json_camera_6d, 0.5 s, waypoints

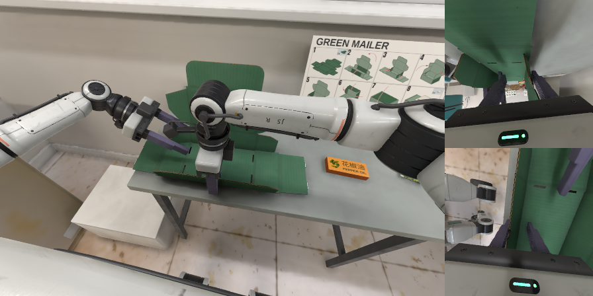R -21 95 504, -1 67 74, 16 -73 66, 46. L -106 -23 552, 84 43 33, 12 -74 66, 71. Base. Head 12 50. Camera 464, 0 -64 -76
{"right": {"position": [-0.021, 0.095, 0.504], "rotation": [-0.987, -0.123, 0.104, 0.161, -0.733, 0.661], "gripper": 0.046}, "left": {"position": [-0.106, -0.023, 0.552], "rotation": [-0.533, 0.512, 0.674, 0.120, -0.743, 0.659], "gripper": 0.071}, "base": [0.000, 0.000, 0.000], "head": [0.211, 0.871]}

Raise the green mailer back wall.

{"right": {"position": [-0.021, 0.103, 0.510], "rotation": [-0.988, -0.119, 0.098, 0.154, -0.723, 0.674], "gripper": 0.046}, "left": {"position": [-0.105, -0.021, 0.550], "rotation": [-0.528, 0.507, 0.681, 0.136, -0.741, 0.658], "gripper": 0.070}, "base": [0.000, 0.000, 0.000], "head": [0.211, 0.871]}
